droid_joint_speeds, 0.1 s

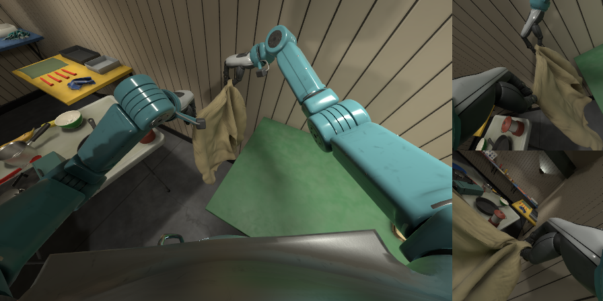R joints 69 7 -30 50 64 -67 -38, 654 -55 369, 14 23 -96, 54 79 27, 0, tips 21 41 123, 22 57 128, 3 48 124. L joints 50 22 -48 127 18 -104 51, 460 80 371, 21 -3 -98, -97 13 -21, 0, tips 24 -46 120, 22 -57 127, 5 -37 120. Torso joints 452. Base. Head -4 54. Camera 101 -5 699, 58 -4 -81, -7 -100 0

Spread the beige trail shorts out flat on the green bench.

[-0.03, 0.01, 0.07, 0.15, -0.09, -0.07, 0.07, 1.00, 0.000, 0.000, 0.000, 0.000, 0.000, 0.000, 0.000, 0.000, 0.000, 0.00, -0.05, 0.07, 0.06, -0.03, -0.09, -0.06, 1.00, 0.000, 0.000, 0.000, 0.000, 0.000, 0.000, 0.000, 0.000, 0.000, -0.088, 0.000, 0.000, 0.00, 0.00, 0.00]
